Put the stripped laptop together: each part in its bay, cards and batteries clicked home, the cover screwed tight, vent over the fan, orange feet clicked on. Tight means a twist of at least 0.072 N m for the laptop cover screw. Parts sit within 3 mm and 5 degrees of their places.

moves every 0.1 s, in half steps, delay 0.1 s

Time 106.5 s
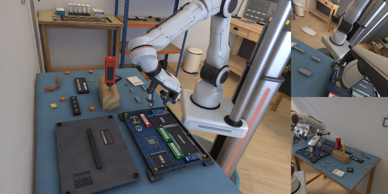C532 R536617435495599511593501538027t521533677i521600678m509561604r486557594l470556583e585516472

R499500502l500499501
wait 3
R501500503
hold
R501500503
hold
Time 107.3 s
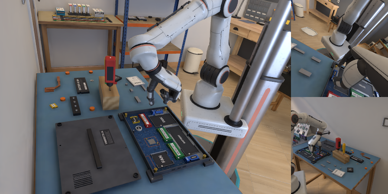C532 R536617435495599511593500538026t521533677i521600678m509561605r486557594l469555584e585516472

hold
Rt509507502i503508501m499498502r500496499l502497499
Rt510519496i502510501m499501505
Rt510522494i502510501m499501506r500496499
Rt508522493i503510501m499502506r500496499l502498500
Rt507521491i503510501m499502506r500496499l501498501
Rt507521490i504510501m500502506l501499501
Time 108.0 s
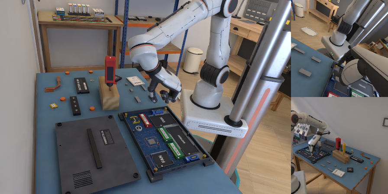C532 R536617435495599511593500538010t533555672i524612679m508562611r486552593l471552583e585516472

Rt505520489i503510500m500502506r500497501l501499502
Rt504519487i502510499m500503506
Rt503518486i501510499m500503506r500498502l502499502
Rt503515489i501509499m500503506l502499502
Rt502512492m500503506
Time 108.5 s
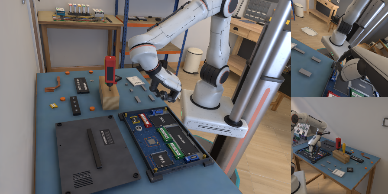C532 R536617435495599511593500538000t541586654i529628679m507566621r487548595l472550585e585516472

Rt501509495i500505500m500503506r500499500l501499502
R498498499t504519483i500506500m500507510l501499502
R480492485498494499500t506516484i500506500m500508510
R459484470498484499500t507512487i501507499m500508510
R441480458498470499500t505504494i500507498m500509509
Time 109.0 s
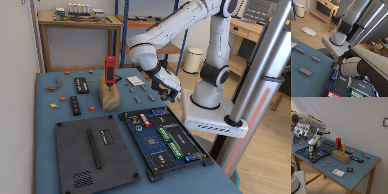C532 R535616434495599511592500539000t547610636i530639679m507573633r487547596l472548588e584517471

R429478450498458499500t504501497i500508498m500510509
R424478447498450499500t503501498m500511509
R424480452497446501500i500504499m500511508
R426482455497444501500t502501499i500504499m499512508
R429482459499444502500m499513507
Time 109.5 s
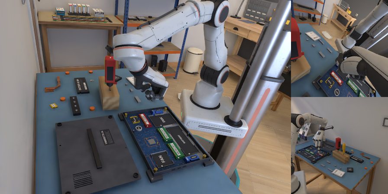C532 R515611421494600506570500571000t553614629i530649677m507589648r487547596l472548588e574525458

R429486463499446502500t501500499m499513507
R430488466497446501500m500514506
R427490471497444501500t501500500m500515505
R428492474497444501500t501500500m500513505
R427494480498444499500m500509504
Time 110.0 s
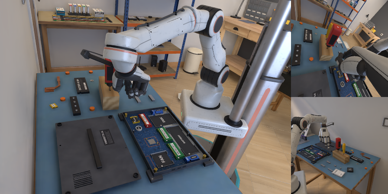C532 R496607411494600502527500596000t555614628i530650676m506610659r487547596l472548588e568532450

R427498485500444500500m500506504
R425502493499442502500m500505504
R423506501499444502500m500505504
R425508511497446501500m500505504
R425512520497446501500m500505503
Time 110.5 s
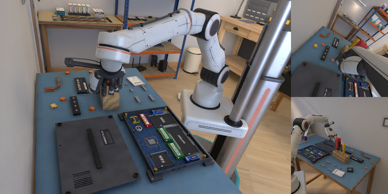C532 R476608408497600500475500597001t556614628i530650676m506622666r487546596l472548588e565535449

R426514530499444502500m500505503
R426516539499444502500m500505503
R426518548499444502500m500505503
R424522556501446503500m500505503
R430524558501452503500m500505503
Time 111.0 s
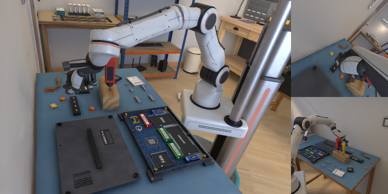C532 R455613416501600499430501572005t556614628i530650676m506630671r487546596l472548588e564531458

R439528557499458502500m500505503
R457530543498472504500m500505502
R476530528498486504500m500506502
R490520515500494504500m500506502
Rm500506502
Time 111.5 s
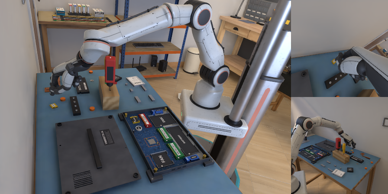C532 R441621428502600500411502546009t556614628i530650676m506639675r487546596l472548588e561530465

Rm500506502
Rm500506501
R500500500t499499501
R494506490t498499502
R489514483
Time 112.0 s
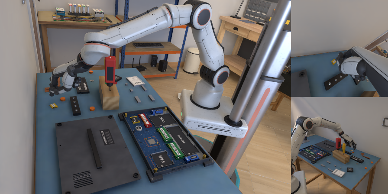C532 R441622429500600500411500545014t555614628i530650676m506648678r487546596l472548588e561530465

R485518477t497500501
R486518479
R489520483t497500501
R494522490t497500501
R500518496
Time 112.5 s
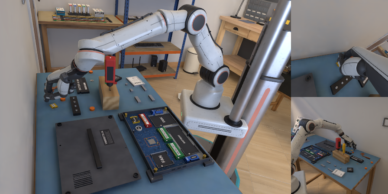C532 R437628424500600500411500545014t552614630i530650676m506649678r487546596l472548588e556535462

R500510500t498500500
hold
R502504501m500501501
Rm500502501
Rm501503502
